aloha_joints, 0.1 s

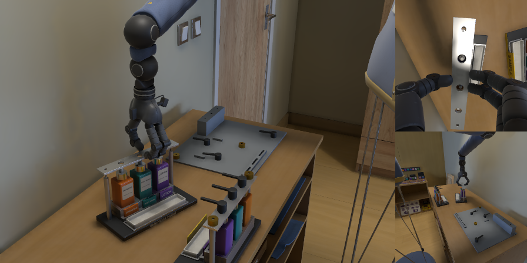R joints 88 30 -107 93 -71 -4 22, 792 -143 183, 2 0 -100, -66 75 -1, 30, tips 0 -28 159, 15 24 160, -15 24 161. Torso joints 880. Base. Camera 705 1090 841, -5 -90 -43, -100 5 1
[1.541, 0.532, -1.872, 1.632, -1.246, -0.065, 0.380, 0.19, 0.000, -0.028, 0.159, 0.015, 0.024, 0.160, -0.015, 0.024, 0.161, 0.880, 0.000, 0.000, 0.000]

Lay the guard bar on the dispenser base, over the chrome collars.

[1.540, 0.531, -1.872, 1.632, -1.245, -0.066, 0.380, 0.10, 0.000, -0.017, 0.153, 0.015, 0.016, 0.157, -0.015, 0.016, 0.157, 0.880, 0.000, 0.000, 0.000]
